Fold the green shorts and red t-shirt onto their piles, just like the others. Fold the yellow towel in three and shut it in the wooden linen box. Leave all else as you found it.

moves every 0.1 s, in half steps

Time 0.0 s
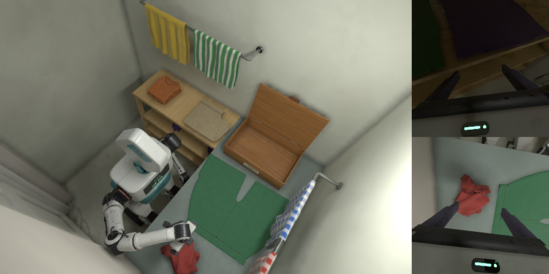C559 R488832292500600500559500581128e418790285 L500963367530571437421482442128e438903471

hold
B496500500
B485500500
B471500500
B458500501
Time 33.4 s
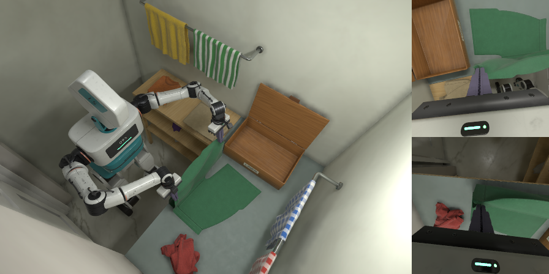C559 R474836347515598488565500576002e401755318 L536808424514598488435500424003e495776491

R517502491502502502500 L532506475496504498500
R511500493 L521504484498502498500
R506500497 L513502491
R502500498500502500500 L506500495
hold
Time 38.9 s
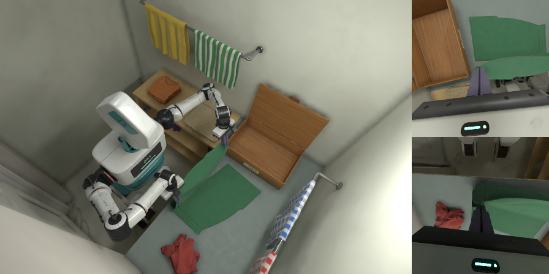C559 R476837345513599489567500574002e429746293 L541809418515598486433500426003e515779492

R479500514 L479498514 B513500500
R481500514 L481500514 B512500500
R483500515 L483500515 B512500500
R483500513 L483500515 B511500500
R483500511 L485500511 B510500500
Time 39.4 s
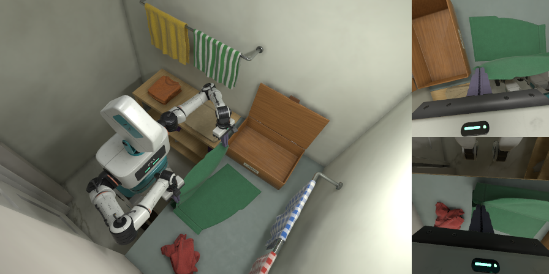C559 R476837345513599489567500574002e435745290 L541809418515598486433500426003e517779492

R485500511 L487498509 B508500499
R487498509 L487498509 B507500499
R489500507 L489500509 B507500500
R491500507 L491500507 B506500500
R494500505 L494500505 B504500500
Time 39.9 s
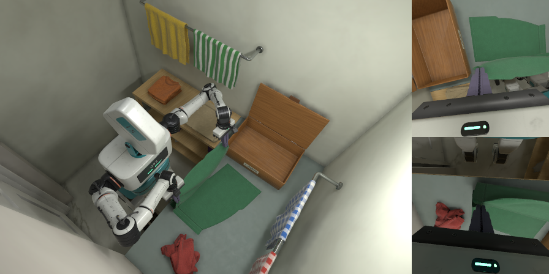C559 R476837345513599489567500574002e438744288 L541809418515598486433500426003e518779492

R494500503 L494500503 B503500500
L496498504
R500500502 B501500500
hold
L500500500
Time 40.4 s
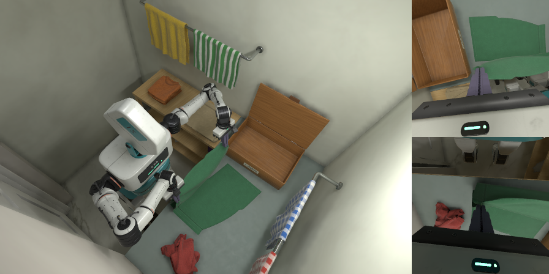C559 R476837345513599489567500574002e439744288 L541808418515598486433500426003e518779492

hold
hold
hold
hold
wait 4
R502502500 L502504498
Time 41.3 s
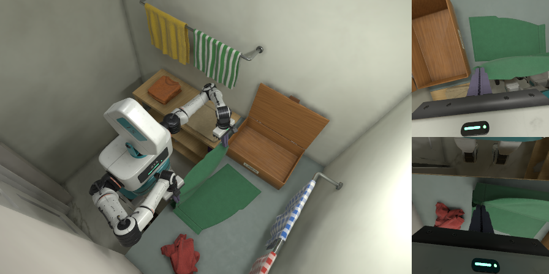C559 R476837345513599489567500574002e439744288 L541809418515598486433500426003e518779492

R502504498502500502500 L506508495502500502500
R506510495504500504500 L515518489
R509514491507500507500 L521526484504500502500
R513518491509500509500 L526536478504500504500
R515524489509500511500 L530542472505500506500
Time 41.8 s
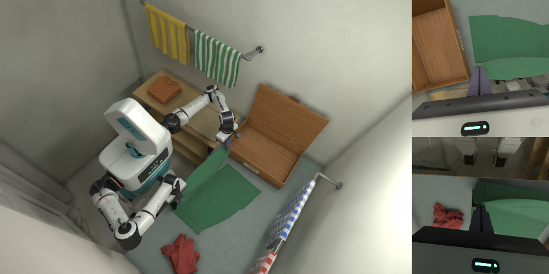C559 R478840343508600494567499574002e439748285 L546815414512599489433500426003e522780488

R517526487509500513500 L534546471506500504500
R517524485509500511500 L536546471506500504500
R517524483511500511500 L536546471506500504500
R517526483511500511500 L537546469506500504500
R519526484511500511500 L537546469506498504500
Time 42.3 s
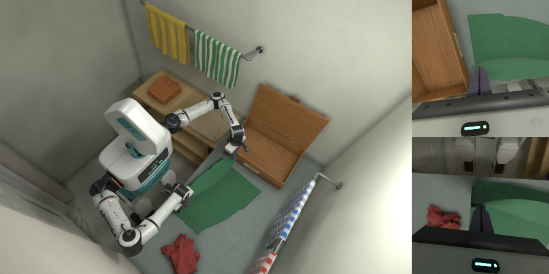C559 R482846340497600503567500575002e440758281 L554826407506600494433500426003e530783478

R519524484509500511500 L536546471506498504500
R519524484509500511500 L534546471504500504500
R519524484511500511500 L535546469504500504500
R522524482509500511500 L537546469504500504500
R522524482509500511500 L537546469504500504500
